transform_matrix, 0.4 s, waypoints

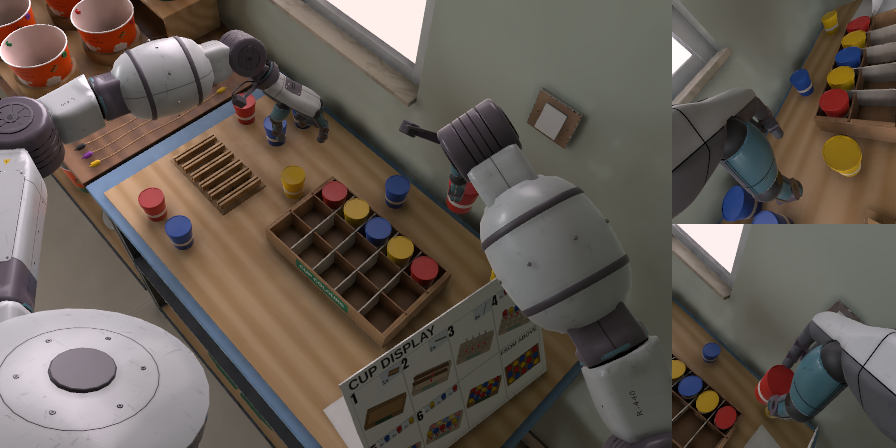R 763 -207 377, 0 0 -100, 100 -7 0, 31, tips 22 22 153, 22 91 155, 9 55 81. L 895 205 124, 0 -1 -100, -46 89 -1, 48, tips 21 -11 153, 22 -104 155, 9 -54 93. Camera 112 -285 1169, 49 24 -84, 48 -88 2
right matrix: 0.073 0.997 0.005 0.763 0.997 -0.073 -0.002 -0.207 -0.001 0.005 -1.000 0.377; gripper: 0.031; thumb: 0.022 0.022 0.153; index: 0.022 0.091 0.155; middle: 0.009 0.055 0.081
left matrix: -0.890 -0.456 0.000 0.895 -0.456 0.890 -0.006 0.205 0.003 -0.006 -1.000 0.124; gripper: 0.048; thumb: 0.021 -0.011 0.153; index: 0.022 -0.104 0.155; middle: 0.009 -0.054 0.093

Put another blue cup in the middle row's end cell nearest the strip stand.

right matrix: 0.326 0.945 -0.002 0.750 0.945 -0.326 -0.007 -0.100 -0.008 0.000 -1.000 0.377; gripper: 0.016; thumb: 0.021 0.028 0.153; index: 0.022 0.084 0.154; middle: 0.009 0.055 0.082
left matrix: -0.882 -0.472 -0.003 0.935 -0.472 0.882 0.001 0.289 0.002 0.003 -1.000 0.119
